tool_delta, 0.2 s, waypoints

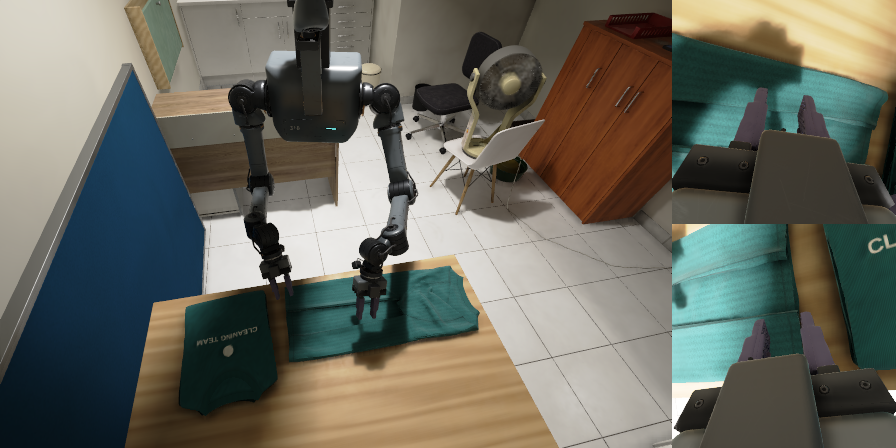R -166 968 552, 25 80 -55, -97 17 -19, 36. L 103 943 466, -7 83 -55, -96 -21 -18, 36. Base. Camera 1838, 1 75 67, 100 -1 0

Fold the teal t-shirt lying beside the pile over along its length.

R503467509502499497500 L502462492503501496500 B501493478
